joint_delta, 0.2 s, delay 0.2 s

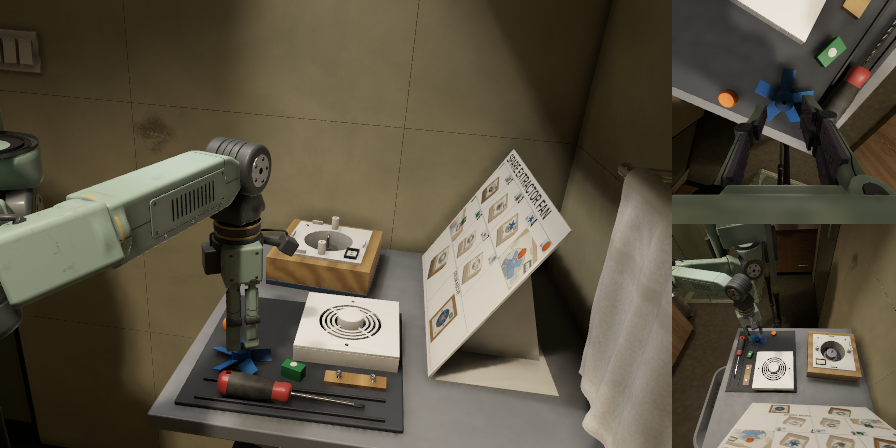R joints 83 102 -77 135 -72 90 46, 543 -73 68, 0 0 -100, 13 -99 0, 44. Torso joints 580. Base. Camera 496 -749 522, 24 89 -39, 97 -23 7

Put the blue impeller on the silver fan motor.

R491485452506455477507500 B500500500
